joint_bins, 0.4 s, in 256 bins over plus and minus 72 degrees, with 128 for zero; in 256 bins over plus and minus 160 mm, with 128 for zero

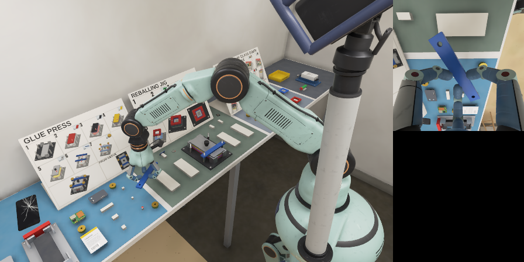R joints -28 43 76 -4 54 -112, 517 286 95, 0 0 -100, -79 61 0, 27, tips 0 -21 132, 21 12 132, -18 9 131. Torso joints 280. Base. Camera -95 710 839, 51 -62 -59, -78 -63 -1

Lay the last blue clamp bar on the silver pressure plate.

138 121 141 129 121 182 21 128 128 128 128 128 128 129 129 128 128 128 128 128
